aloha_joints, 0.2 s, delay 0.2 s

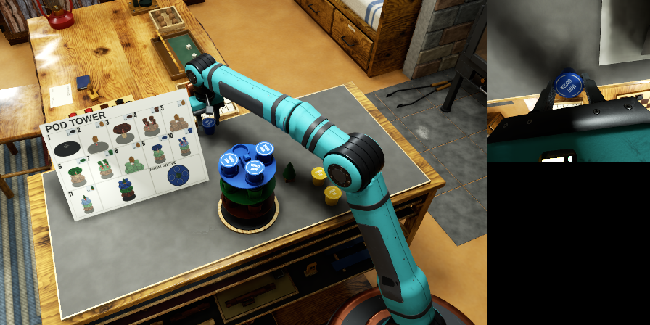R joints -13 27 67 0 86 20, 906 196 63, 0 0 -100, 12 99 0, 50. Camera -93 673 1097, 57 -35 -75, -55 -84 -2
[-0.229, 0.478, 1.164, -0.002, 1.497, 0.350, 0.45]

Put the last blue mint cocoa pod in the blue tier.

[-0.242, 0.333, 1.218, -0.002, 1.588, 0.362, 0.44]
